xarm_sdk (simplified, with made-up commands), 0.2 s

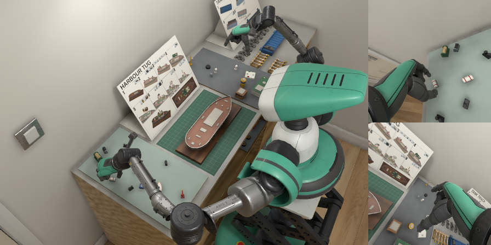R 469 -346 259, 1 1 -100, 100 -1 1, 72, tips 15 -12 123, 15 105 124, 6 44 74, -9 40 66, -21 39 60. L 617 395 52, 1 -1 -100, -92 -39 -1, 25, tips 15 -19 125, 15 -75 126, 6 -43 75, -10 -40 66, -21 -39 60. Base. Camera 26 771 1155, 35 -53 -77, -84 -55 0
right.set_servo_cartesian([468.6, -346.1, 258.8, 179.5, -0.4, 89.7])
right.set_gripper_position(637)
right.move_thumb(15.1, -12.3, 123.0)
right.move_index(15.1, 105.5, 123.6)
right.move_middle(6.3, 43.9, 74.3)
right.move_ring(-9.5, 40.4, 66.4)
right.move_little(-21.2, 39.3, 59.6)
left.set_servo_cartesian([617.2, 395.5, 52.1, -179.6, -0.7, -67.0])
left.set_gripper_position(225)
left.move_thumb(15.3, -18.6, 124.7)
left.move_index(15.0, -74.5, 125.7)
left.move_middle(6.2, -43.4, 74.8)
left.move_ring(-10.1, -40.1, 66.4)
left.move_little(-21.0, -38.6, 59.7)
base.move(0.0, 0.0, 0.0)

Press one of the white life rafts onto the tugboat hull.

right.set_servo_cartesian([468.5, -345.9, 258.8, 179.5, -0.4, 89.7])
right.set_gripper_position(635)
right.move_thumb(14.9, -12.0, 123.1)
right.move_index(15.4, 105.7, 124.2)
right.move_middle(6.3, 43.7, 74.8)
right.move_ring(-9.6, 40.0, 66.8)
right.move_little(-20.9, 38.9, 59.8)
left.set_servo_cartesian([617.5, 396.8, 47.7, -180.1, -0.8, -67.0])
left.set_gripper_position(177)
left.move_thumb(15.4, -24.6, 124.7)
left.move_index(15.0, -68.5, 125.7)
left.move_middle(6.2, -43.3, 74.8)
left.move_ring(-10.2, -40.1, 66.6)
left.move_little(-20.9, -38.9, 59.8)
base.move(0.0, 0.1, 0.0)
